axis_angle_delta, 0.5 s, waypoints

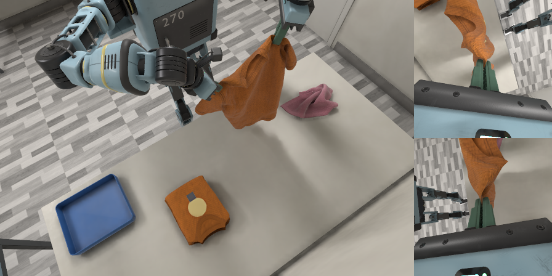R 486 -106 419, -4 58 -81, 100 4 -2, 2. L 499 87 503, -10 -16 -98, -82 57 -1, 3. Base. Camera 867 -329 999, -40 17 -90, 52 85 -7

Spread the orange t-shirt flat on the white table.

right position: 0.5 -0.5 3.9; rotation: -1.00 -0.07 -0.06 10.0; gripper: 0.0
left position: 0.1 0.8 -0.3; rotation: -0.10 0.07 0.99 17.6; gripper: 0.0
base: 0.0 0.0 0.0
